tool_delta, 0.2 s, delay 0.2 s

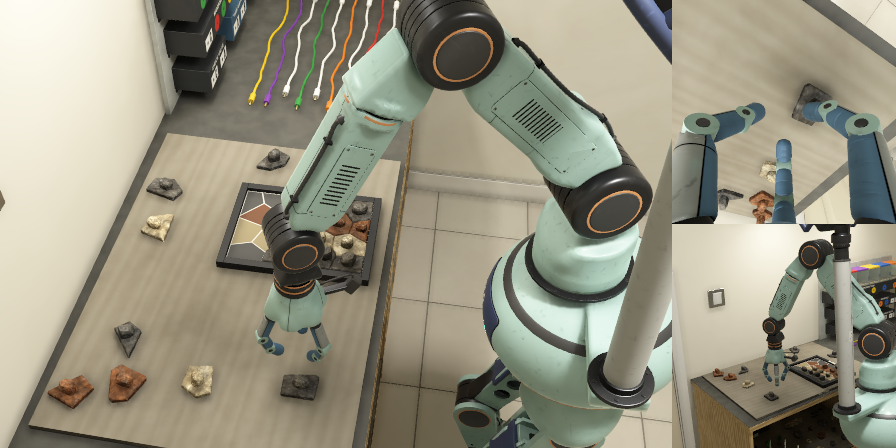R -51 1062 730, 0 100 1, -20 1 -98, 44, tips 0 -30 146, 26 15 146, -26 15 147. Base. Camera 1145, 1 73 68, 100 -1 0

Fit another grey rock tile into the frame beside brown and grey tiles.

R515535513499501494501t500500500i501501500m500500500 B500500500
